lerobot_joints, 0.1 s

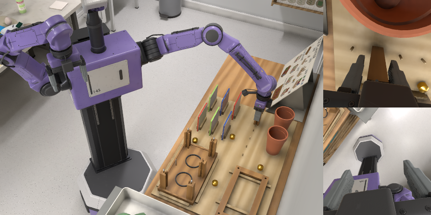R joints 170 28 51 75 41 -159 107, 374 -200 600, 0 0 -100, 0 -100 0, 94. L joints 135 55 -12 68 -15 -62 21, 435 649 76, 0 0 -100, 60 -80 0, 46. Torso joints 761. Base. Camera 1375 -339 1454, -63 30 -72, 45 89 -1
{"right_j1.pos": 169.5, "right_j2.pos": 28.1, "right_j3.pos": 50.5, "right_j4.pos": 75.4, "right_j5.pos": 40.7, "right_j6.pos": -159.2, "right_j7.pos": 107.1, "right_grip.pos": 100, "left_j1.pos": 134.5, "left_j2.pos": 55.4, "left_j3.pos": -11.9, "left_j4.pos": 67.8, "left_j5.pos": -14.8, "left_j6.pos": -61.8, "left_j7.pos": 21.5, "left_grip.pos": 49, "t1.pos": 760.8, "forward.pos": 0.0, "left.pos": 0.0, "turn_left.pos": 0.0}

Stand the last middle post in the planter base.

{"right_j1.pos": 169.5, "right_j2.pos": 28.1, "right_j3.pos": 50.5, "right_j4.pos": 75.4, "right_j5.pos": 40.7, "right_j6.pos": -159.3, "right_j7.pos": 107.1, "right_grip.pos": 100, "left_j1.pos": 134.6, "left_j2.pos": 55.4, "left_j3.pos": -11.9, "left_j4.pos": 67.8, "left_j5.pos": -14.8, "left_j6.pos": -61.8, "left_j7.pos": 21.5, "left_grip.pos": 0, "t1.pos": 760.8, "forward.pos": 0.0, "left.pos": 0.0, "turn_left.pos": 0.0}
